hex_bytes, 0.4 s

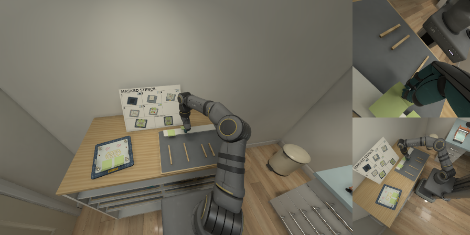R 63 565 506, -6 93 35, 15 36 -92, 0, tips 13 34 104, 18 44 105, 3 43 106. Base. Camera 660, 0 68 74, 100 0 0

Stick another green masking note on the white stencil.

812800800800800800FFF7FF7F480C7FC80F80080880E7F982A9FC800
